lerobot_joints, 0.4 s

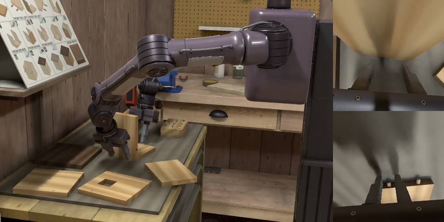R joints 62 42 -75 82 -67 -9 51, 537 -156 35, 9 29 -95, -95 31 0, 22. L joints 87 24 -122 70 -34 34 46, 550 44 44, -12 -55 -83, -98 21 0, 54. Torso joints 778. Base. Camera 81 1446 595, 21 -94 -26, -98 -22 2
{"right_j1.pos": 61.6, "right_j2.pos": 41.6, "right_j3.pos": -75.5, "right_j4.pos": 82.3, "right_j5.pos": -67.2, "right_j6.pos": -9.3, "right_j7.pos": 50.9, "right_grip.pos": 20, "left_j1.pos": 87.2, "left_j2.pos": 23.8, "left_j3.pos": -121.8, "left_j4.pos": 69.5, "left_j5.pos": -33.7, "left_j6.pos": 34.5, "left_j7.pos": 46.0, "left_grip.pos": 49, "t1.pos": 778.3, "forward.pos": 0.0, "left.pos": 0.0, "turn_left.pos": 0.0}

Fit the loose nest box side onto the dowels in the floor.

{"right_j1.pos": 58.3, "right_j2.pos": 56.5, "right_j3.pos": -70.8, "right_j4.pos": 93.5, "right_j5.pos": -66.0, "right_j6.pos": -1.0, "right_j7.pos": 46.1, "right_grip.pos": 55, "left_j1.pos": 82.9, "left_j2.pos": 51.2, "left_j3.pos": -112.2, "left_j4.pos": 91.5, "left_j5.pos": -27.7, "left_j6.pos": 31.0, "left_j7.pos": 55.5, "left_grip.pos": 41, "t1.pos": 778.3, "forward.pos": -0.1, "left.pos": 0.1, "turn_left.pos": 0.0}
